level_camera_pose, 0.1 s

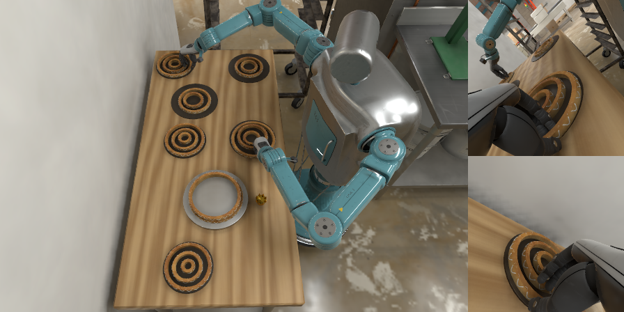R -210 1058 1183, -8 100 4, -88 -9 47, 23, tips 15 28 125, 21 66 126, 4 65 125. L 111 1079 695, -5 99 15, 29 16 -94, 10, tips 15 -34 124, 21 -59 126, 4 -60 125. Base. Camera 1976, 0 84 54, 100 -1 0
R448764546492600504412491547023t500500500i500500500m500500500 L528770424495599515529516406010t500500500i500500500m500500500 B500500500

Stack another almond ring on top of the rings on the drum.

R448764546492600504412491547022t499499500i500499499 L528770424495599515529516406000t501486495i499509496m500506498
